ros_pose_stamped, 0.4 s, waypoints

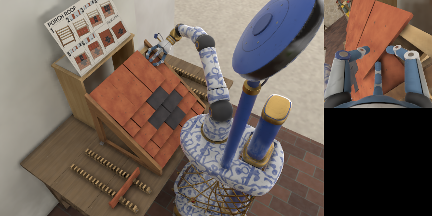R 584 -193 1061, 31 83 -46, 44 -55 -71, 45, tips 0 -30 146, 27 16 146, -27 16 146. Base. Camera -152 847 2173, 34 -53 -78, -85 -53 -1
pose: {position: {x: 0.5838, y: -0.1933, z: 1.0611}, orientation: {x: -0.844, y: -0.123, z: -0.250, w: 0.458}}
gripper: {position: 0.0454}
thumb: {thumb_x: 0.0000, thumb_y: -0.0303, thumb_z: 0.1463}
index: {index_x: 0.0266, index_y: 0.0156, index_z: 0.1464}
middle: {middle_x: -0.0267, middle_y: 0.0158, middle_z: 0.1464}
base: {forward: 0.0000, left: 0.0000, turn_left: 0.000}

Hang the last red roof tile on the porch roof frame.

pose: {position: {x: 0.5657, y: -0.1938, z: 1.0886}, orientation: {x: -0.842, y: -0.125, z: -0.250, w: 0.461}}
gripper: {position: 0.0184}
thumb: {thumb_x: 0.0000, thumb_y: -0.0168, thumb_z: 0.1418}
index: {index_x: 0.0101, index_y: 0.0055, index_z: 0.1394}
middle: {middle_x: -0.0100, middle_y: 0.0056, middle_z: 0.1394}
base: {forward: -0.0003, left: -0.0009, turn_left: 0.000}
